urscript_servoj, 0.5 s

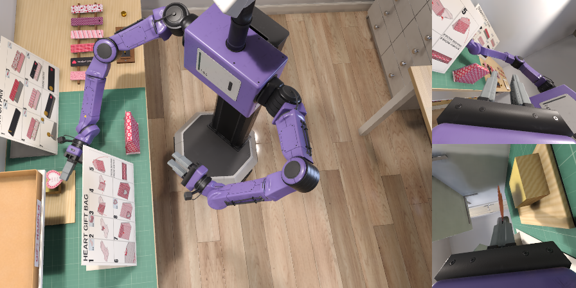R joints 68 36 67 60 115 -37 89, 735 -239 91, 93 33 -16, -15 -5 -99, 1. L joints 118 45 24 112 71 -68 98, 434 71 274, 2 -100 2, -62 0 79, 30. Torso joints 826. Base. Camera 758 391 1638, -32 -17 -93, -65 75 9
servoj([1.1917, 0.6296, 1.1609, 1.0391, 2.0124, -0.6427, 1.5507]) # right
rq_move(253) # right
servoj([2.0600, 0.7795, 0.4218, 1.9572, 1.2388, -1.1943, 1.7018]) # left
rq_move(173) # left
set_torso([0.826])
set_base([0.000, 0.000, 0.0000])

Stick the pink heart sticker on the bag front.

servoj([1.2594, 0.9320, 1.0906, 1.3792, 1.6964, -0.8954, 1.7324]) # right
rq_move(255) # right
servoj([1.9656, 0.6764, 0.5747, 2.0569, 1.3706, -0.9918, 1.4627]) # left
set_base([0.000, 0.000, 0.0001])
